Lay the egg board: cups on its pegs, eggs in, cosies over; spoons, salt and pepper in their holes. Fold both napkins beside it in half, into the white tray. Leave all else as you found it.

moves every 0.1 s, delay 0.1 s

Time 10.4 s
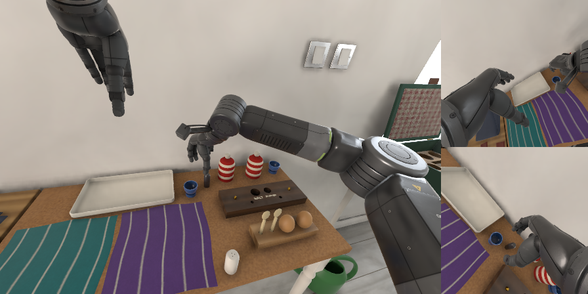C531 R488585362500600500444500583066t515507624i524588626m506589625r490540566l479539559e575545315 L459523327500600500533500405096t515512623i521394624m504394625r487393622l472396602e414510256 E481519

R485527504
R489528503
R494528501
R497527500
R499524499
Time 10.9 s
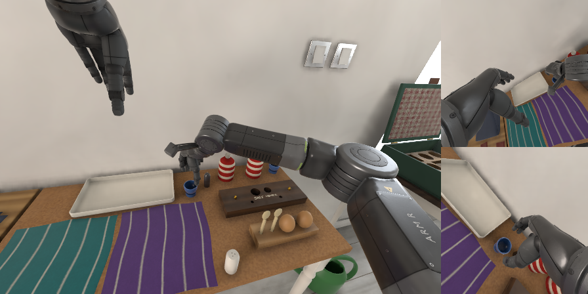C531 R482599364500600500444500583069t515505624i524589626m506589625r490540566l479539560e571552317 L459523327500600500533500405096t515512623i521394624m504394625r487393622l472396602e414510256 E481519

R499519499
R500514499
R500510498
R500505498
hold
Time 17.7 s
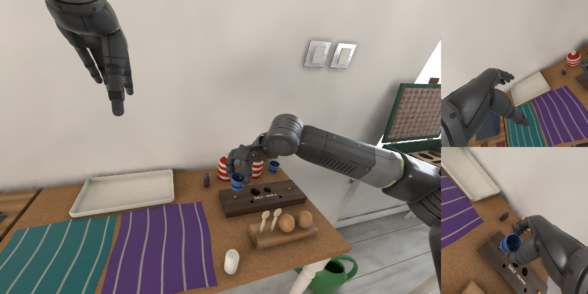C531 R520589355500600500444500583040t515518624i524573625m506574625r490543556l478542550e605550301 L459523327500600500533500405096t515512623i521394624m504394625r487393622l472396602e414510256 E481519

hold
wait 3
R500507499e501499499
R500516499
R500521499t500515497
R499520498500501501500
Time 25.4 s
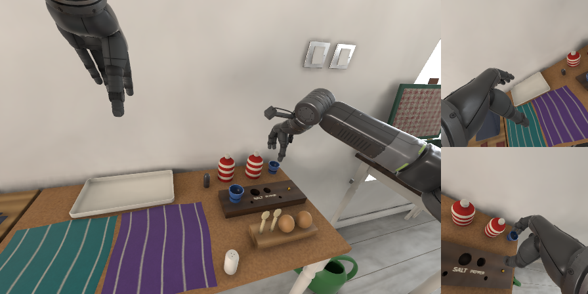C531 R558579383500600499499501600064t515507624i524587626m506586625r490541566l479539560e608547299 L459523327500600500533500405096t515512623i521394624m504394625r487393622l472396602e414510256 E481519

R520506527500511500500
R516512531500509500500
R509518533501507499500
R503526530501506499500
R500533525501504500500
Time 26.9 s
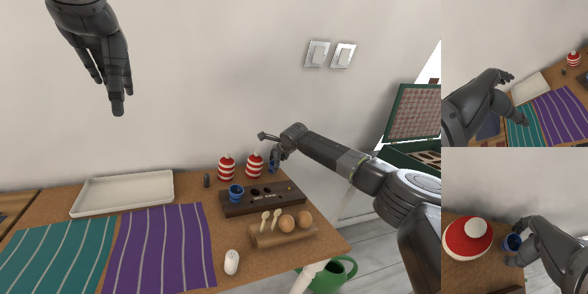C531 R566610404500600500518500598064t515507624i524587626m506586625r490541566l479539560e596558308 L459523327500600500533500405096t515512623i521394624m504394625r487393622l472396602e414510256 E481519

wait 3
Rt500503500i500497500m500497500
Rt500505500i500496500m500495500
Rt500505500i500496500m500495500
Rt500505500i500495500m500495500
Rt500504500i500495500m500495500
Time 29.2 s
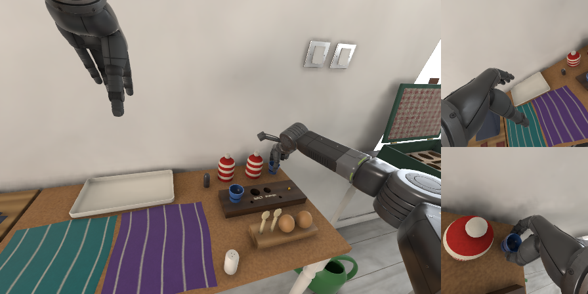C531 R566610404500600500518500598040t515517624i524572626m507573625r490541559l479539554e596558308 L459523327500600500533500405096t515512623i521394624m504394625r487393622l472396602e414510256 E481519

R500496499
R500492499r500501498l500501498
R499486498
R499481498
R500476497r499501499l500501499
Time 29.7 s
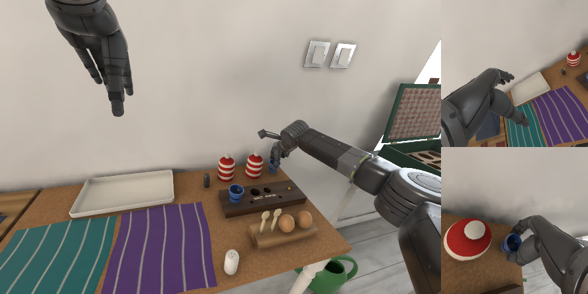C531 R566606404500600500518500598040t515517624i524572626m507573625r490542557l478541551e597556307 L459523327500600500533500405096t515512623i521394624m504394625r487393622l472396602e414510256 E481519

R501472496
R501469492e503486498
R501469488
R502471481500499500500
R502476475500495500500
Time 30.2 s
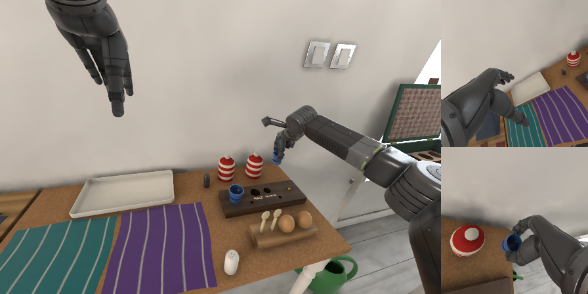C531 R567592399500600500518500598040t515517624i524572626m507573625r490543556l478541551e600551305 L459523327500600500533500405096t515512623i521394624m504394625r487393622l472396602e414510256 E481519

R503483470499493500500
R504489467499491500500
R504494465500491500500
R504496464500492500500
R503498465499493500500
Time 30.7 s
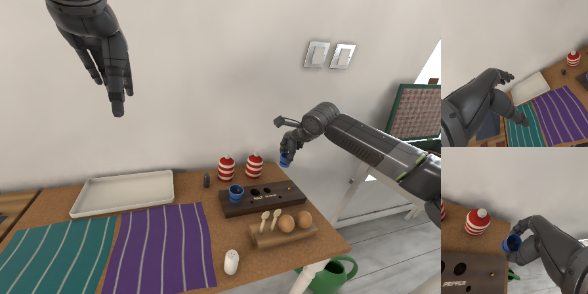C531 R569587384500600500504499600040t515517624i524572626m507573625r490543556l478541551e613552295 L459523327500600500533500405096t515512623i521394624m504394625r487393622l472396602e414510256 E481519

R502498467499493500500
R502498472500494500500
R502498476500495500500
R502498481499496500500
R501499485499497500500
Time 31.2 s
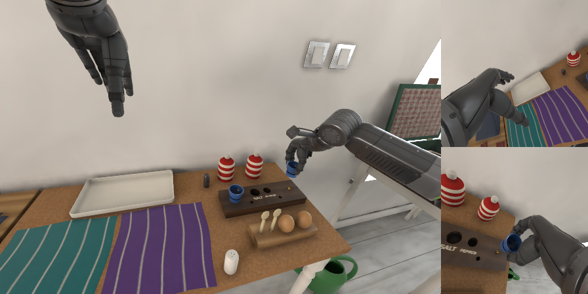C531 R570587371500600500495500600040t515517624i524572626m507573625r490543556l478541551e621553286 L459523327500600500533500405096t515512623i521394624m504394625r487393622l472396602e414510256 E481519

R500499491500498500500
hold
R500498498
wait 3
R499498499
hold
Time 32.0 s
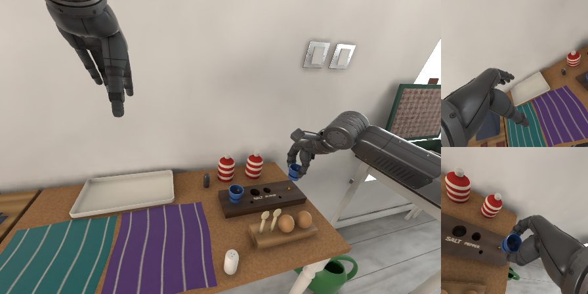C531 R570587369500600500493500600040t515517624i524572626m507573625r490543556l478541551e622554284 L459523327500600500533500405096t515512623i521394624m504394625r487393622l472396602e414510256 E481519

hold
R500499499
R500504499
R500511499
R499518499
R499522500
R499520500e501501499
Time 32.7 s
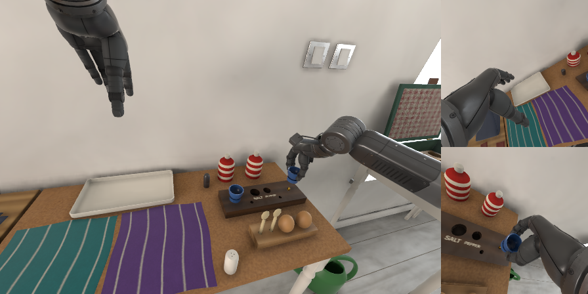C531 R571593369500600500493500600040t515517624i524572626m507573625r490543556l478541551e623555284 L459523327500600500533500405096t515512623i521394624m504394625r487393622l472396602e414510256 E481519

R499515499
R499507499
hold
hold
hold
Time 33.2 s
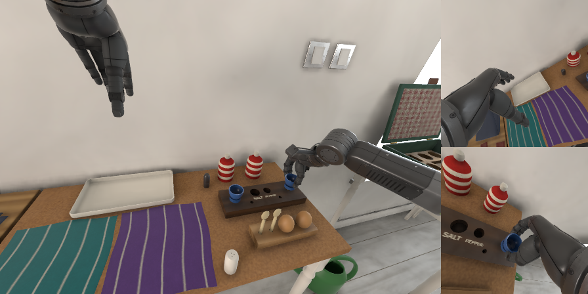C531 R570599369500600500493500600040t515517624i524572626m507573625r490543556l478541551e623555284 L459523327500600500533500405096t515512623i521394624m504394625r487393622l472396602e414510256 E481519

R500499499
R500501499
R500502499
R499503499
R499503499
R499503498
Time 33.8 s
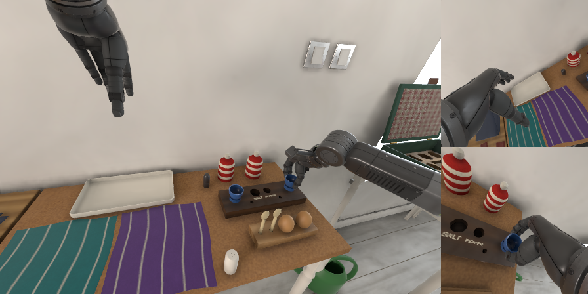C531 R571600369500600500493500600040t515517624i524572626m507573625r490543556l478541551e623556284 L459523327500600500533500405096t515512623i521394624m504394625r487393622l472396602e414510256 E481519

R499503498
R500503499
R500503499
R500503499
R499502499
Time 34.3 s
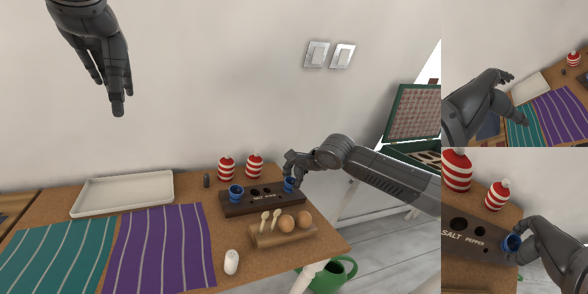C531 R571602369500600500493500600040t515517624i524572626m507573625r490543556l478541551e623556283 L459523327500600500533500405096t515512623i521394624m504394625r487393622l472396602e414510256 E481519

hold
R499498499
hold
hold
hold
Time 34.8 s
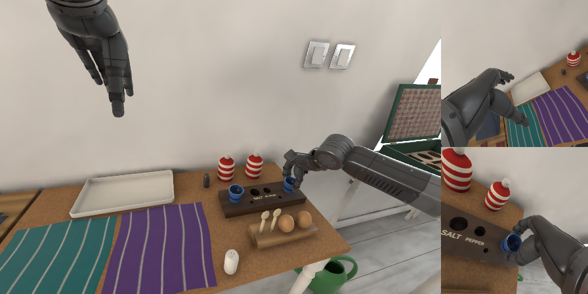C531 R571603369500600500493500600040t515517624i524572626m507573625r490543556l478541551e623556284 L459523327500600500533500405096t515512623i521394624m504394625r487393622l472396602e414510257 E481519

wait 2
Rt501508499i500497499m500496499
Rt501500500i500499500m500499500
Rt500499500i500501500m500501500
Rt500499500i500502500m500502500
Rt500498500i500502500m500503500
Rt500498500i500503500m500503500
Rt500493500i500509500m500508500r500500503l500499503
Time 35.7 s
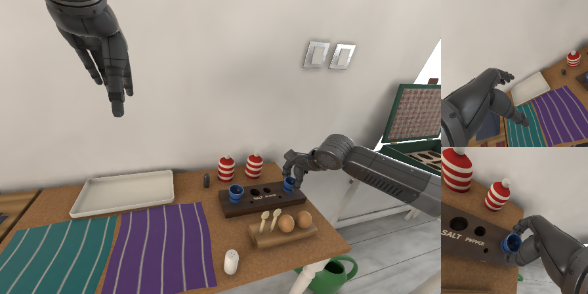C531 R571602369500600500493500600046t515514625i524575626m507577626r490543556l478541551e623556284 L459523327500600500533500405096t515512623i521394624m504394625r487393622l472396602e414510256 E481519

Rt500492500i500512500m500510500r500499504
Rt500494500i500509500r500498507l501498506
hold
Rr500501503l500500503
Rr500500502l500500502
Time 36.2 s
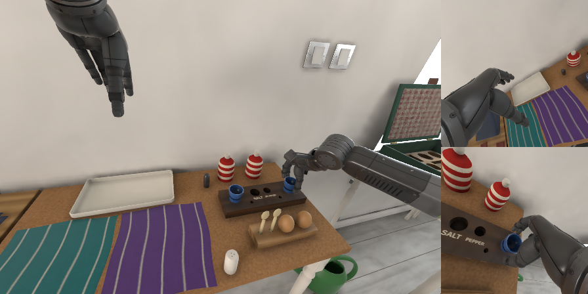C531 R571602369500600500493500600064t515507625i524586626m507586626r490541564l478540558e623556284 L459523327500600500533500405096t515512623i521394624m504394625r487393622l472396602e414510256 E481519

Rr500500502
Rr500499502
Rl501500501
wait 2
R499494498
R499488498
R499481499
R500476498
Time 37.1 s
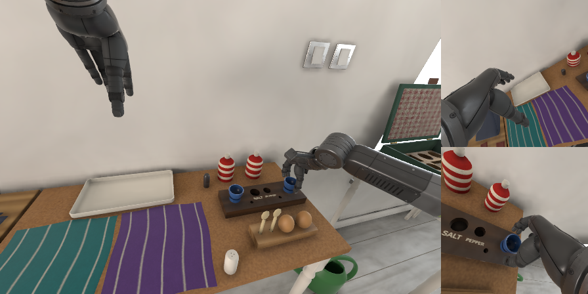C531 R570600369500600500493500600064t515507625i524586626m507586626r490540566l479539559e623556284 L459523327500600500533500405096t515512623i521394624m504394625r487393622l472396602e414510256 E481519

R500471494
R499468487
R499472476500498500500
R499479466500496500500
R499488460500495500500
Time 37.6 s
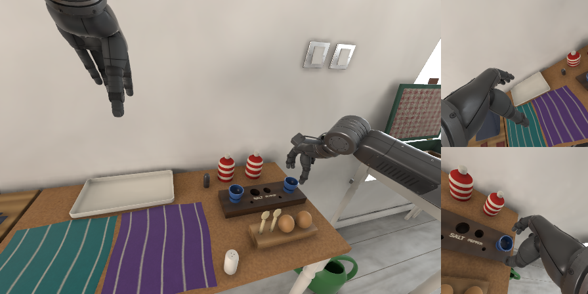C531 R570587363500600500491500600065t515507625i524586626m507586626r490540566l479539559e626554279 L459523327500600500533500405096t515512623i521394624m504394625r487393622l472396602e414510256 E481519

R499495457499495500500
R498500456499495500500
R498504458500495500500
R498513462500496500500
R499522468499497500500
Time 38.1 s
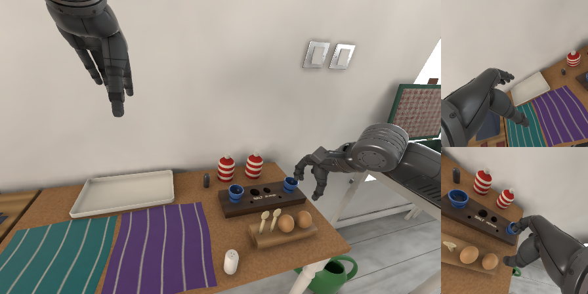C531 R570586342500600501483499599065t515507625i524586626m507586626r490540566l479539559e632557265 L459523327500600500533500405096t515512623i521394624m504394625r487393622l472396602e414510257 E481519

R499530479499498500500
R499532489
R499531495
R499526498
R500519499
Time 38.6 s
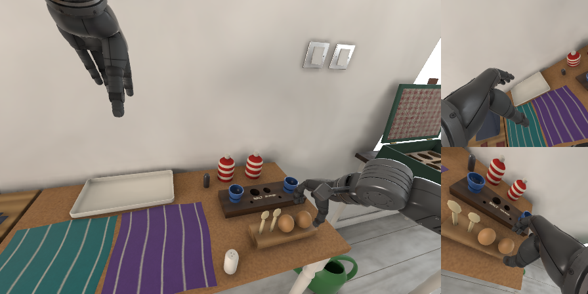C531 R570601335500600500481500598065t515507625i524586626m507586626r490540566l479539559e634558259 L459523328500600500533500405096t515512623i521394624m504394625r487393622l472396602e414510257 E481519

R500513499
R500506499
hold
hold
hold
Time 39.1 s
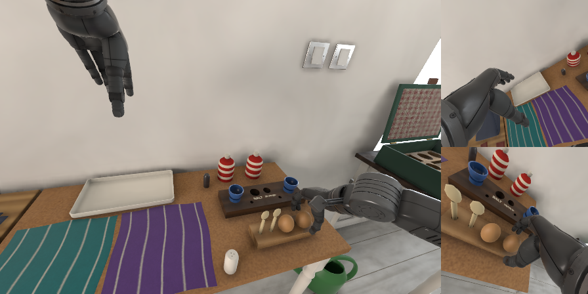C531 R570607335500600500481500598065t515507625i524586626m507586626r490540566l479539559e634558259 L459523327500600500533500405096t515512623i521394624m504394625r487393622l472396602e414510257 E481519

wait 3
Rt500504500i500496500m500495500
hold
Rt500504500i500496500m500495500
Rt500504500i500495500m500495500
Rt500504500i500495500m500495500
Rt500504500i500495500m500494500
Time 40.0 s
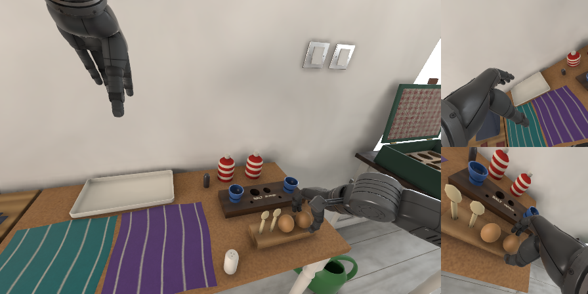C531 R570607335500600500481500598051t515513625i524579626m507578626r490540566l479539559e634558259 L459523327500600500533500405096t515512623i521394624m504394625r487393622l472396602e414510257 E481519

Rt500504500i500495500m500494500
Rt500504500i500494500m500494500
Rt500504500i500494500m500494500
Rt500505500i500494500m500499500
Rt500505500i500494500
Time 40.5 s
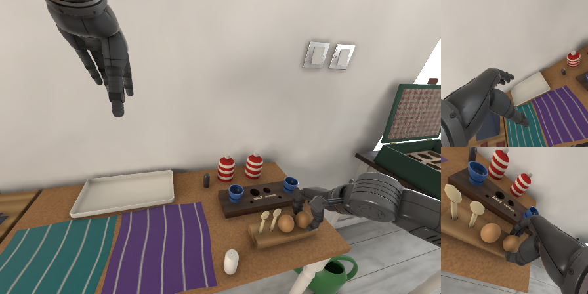C531 R570607335500600500481500598039t515518625i524572626m507572626r490540566l479539559e634558259 L459523327500600500533500405096t515512623i521394624m504394625r487393622l472396602e414510257 E481519

Rt500503499i500498499m500497499
Rt501506499i499497499m500494498r500500498l500500499
Rt501505499r500500497l500500497
Rm500497499
Rr500500497l501500498
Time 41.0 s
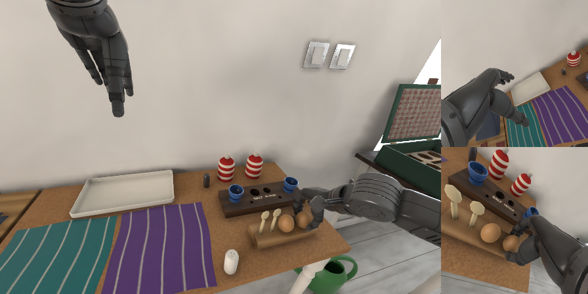C531 R570607335500600500481500598037t515518624i524571625m507571625r490540563l479539556e634558259 L459523327500600500533500405096t515512623i521394624m504394625r487393622l472396602e414510257 E481519

Rl500501498
hold
Rt500505499r500501498l500501498
R499498499
R499495499
R499490499
R499484499
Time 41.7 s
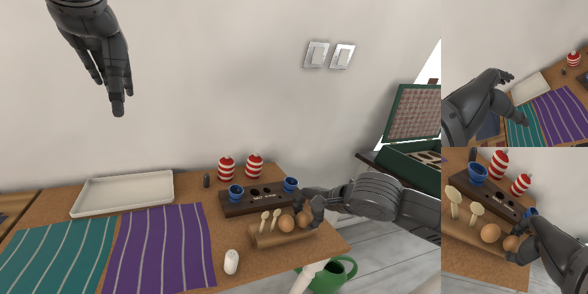C531 R570605335500600500481500598038t515518624i524571625m507571625r490541560l478541554e634558259 L459523327500600500533500405096t515512623i521394624m504394625r487393622l472396602e414510257 E481519

R500480499
R500474500
R500470501
R499468505
R500469510t500506499r500501499
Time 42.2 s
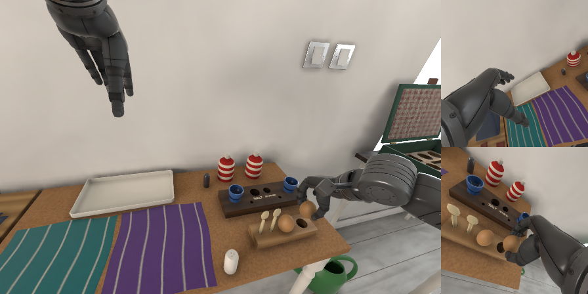C531 R570593336500600500481500598038t515518624i524571625m507571625r490541560l478541554e634558261 L459523327500600500533500405096t515512623i521394624m504394625r487393622l472396602e414510257 E481519

R500473517500501500500t500507499m500496499
R500478524t500508499i500496499r500501498l500500499
R500485529500502500500
R500491532500502500500
R501496532500503500500e489495523
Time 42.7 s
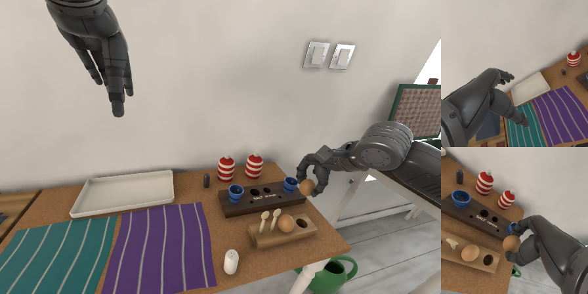C531 R570584349500600499483501599037t515518624i524570625m507570625r490542558l478541553e630556272 L459523327500600500533500405096t515512623i521394624m504394625r487393622l472396602e414510257 E481519

R500497533e490493522
R500498531501502500500e489493520
R500498529501502499500
R501499525
R500498521501501500500
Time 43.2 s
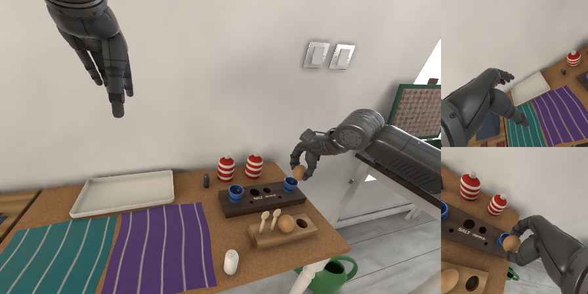C531 R571584364500600499486501599037t515518624i524570625m507570625r490542558l478541553e624553282 L459523327500600500533500405096t515512623i521394624m504394625r487393622l472396602e414510256 E481519

R500498514
R500498510501501500500
hold
R499498501
R499498499
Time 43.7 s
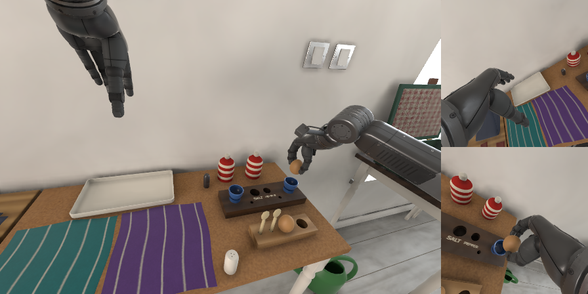C531 R571584369500600500487500599037t515518624i524570625m507570625r490542558l478541553e622553285 L459523327500600500533500405096t515512623i521394624m504394625r487393622l472396602e414510256 E481519

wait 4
R499502499
R499505499t502508499r500500499l500501499
R500511499
R500515499
R500517499
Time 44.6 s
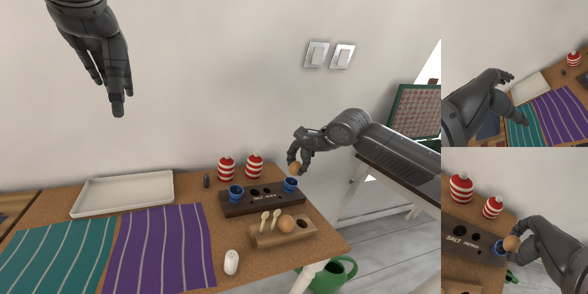C531 R571587370500600500487500599037t516518624i524570625m507570625r490542557l478541552e622554284 L459523327500600500533500405096t515512623i521394624m504394625r487393622l472396602e414510256 E481519

R499516499t500506500i499498500m499498500r500500501l501500501
R499513499l501499501
R499509499r500500502l501499502
Rm500497499
hold
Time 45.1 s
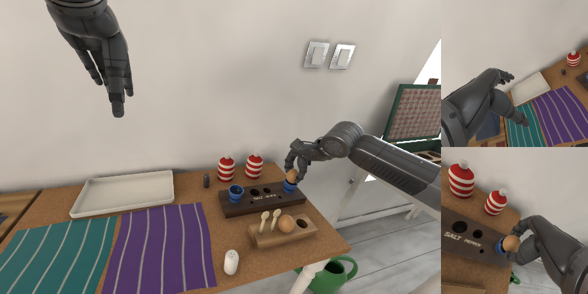C531 R571595370500600500487500599037t516518625i523571626m506571626r490542559l479541553e623555284 L459523327500600500533500405096t515512623i521394624m504394625r487393622l472396602e414510256 E481519

R499498499
hold
hold
R499499498
R499500498
R500501499
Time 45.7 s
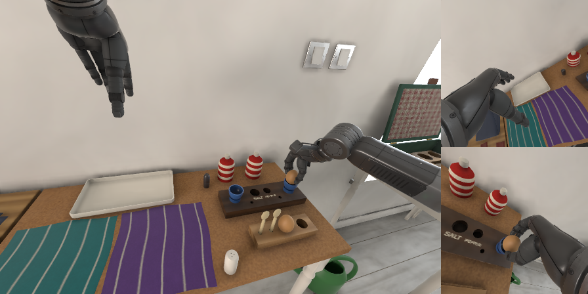C531 R571595370500600500487500599037t516518625i523571626m506571625r490542559l479541554e623556284 L459523327500600500533500405096t515512623i521394624m504394625r487393622l472396602e414510256 E481519

R500502499t499506499
R500502499
R499502499
R499502499
R499502498
